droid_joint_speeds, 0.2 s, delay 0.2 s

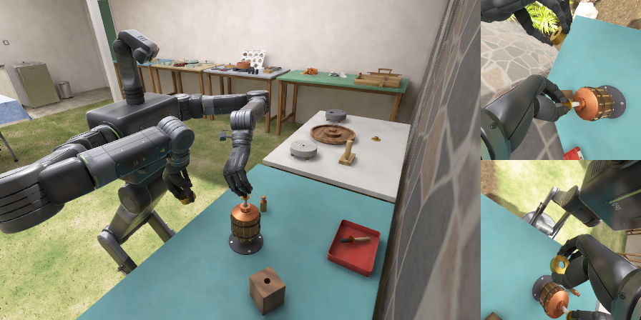R joints 110 53 -94 126 124 -84 -95, 296 -160 232, 36 8 -93, -90 29 -33, 38, tips 15 21 124, 21 72 125, 4 74 125, -12 68 122, -27 71 109. L joints 94 29 -85 109 87 -54 -29, 428 -42 217, 43 -6 -90, 22 98 4, 6, tips 16 -36 125, 21 -56 125, 3 -58 126, -12 -50 122, -28 -52 109. Torso joints 331. Base. Camera 709 -621 688, -39 78 -49, 90 43 -2

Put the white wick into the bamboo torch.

[0.00, 0.00, 0.00, 0.00, 0.00, 0.00, 0.00, 0.77, 0.000, 0.000, 0.000, 0.000, 0.000, 0.000, 0.000, 0.000, 0.000, 0.000, 0.000, 0.000, 0.000, 0.000, 0.000, -0.09, 0.01, -0.04, 0.02, -0.11, 0.05, 0.02, 1.00, 0.000, 0.000, 0.000, 0.000, 0.000, 0.000, 0.000, 0.000, 0.000, 0.000, 0.000, 0.000, 0.000, 0.000, 0.000, -0.002, 0.000, 0.000, 0.00]
